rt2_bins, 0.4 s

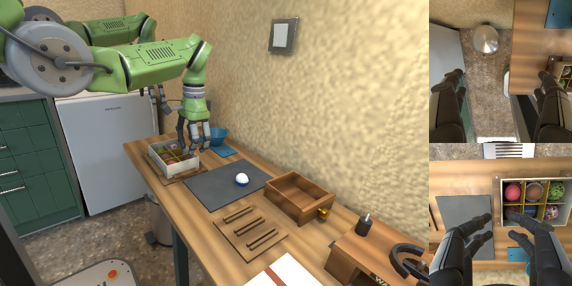R 432 -84 93, -4 1 -100, 0 100 1, 29, tips 18 -23 147, 18 22 146, -18 22 146, -18 -22 146. L 445 277 157, 0 -1 -100, 0 -100 1, 126, tips 18 74 147, 18 -74 147, -18 -74 147, -18 74 147. Base. Camera 161 -583 388, 51 73 -45, 83 -56 3

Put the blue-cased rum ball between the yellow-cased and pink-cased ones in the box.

0 166 70 127 128 123 128 192 128 128 128 128 128 128 128 128 128 128 128 128 128 128 128 128 128 128 0 128 128 128 128 128 128 128 128 128 128 128 128 128 128 128
